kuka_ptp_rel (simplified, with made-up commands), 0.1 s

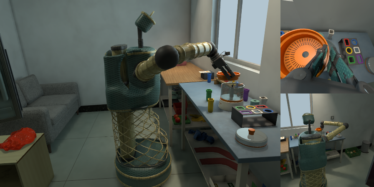R joints 144 68 51 132 75 76 77, 651 -342 235, 61 -15 -78, -25 -97 -1, 11. Torso joints 506. Base. Camera 168 -1615 547, -9 95 -31, 100 7 -6

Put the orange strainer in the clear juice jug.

PTP_REL {A1 0.57, A2 1.42, A3 -0.49, A4 -0.64, A5 -0.38, A6 0.60, A7 -1.61}
GRIP(0.0)
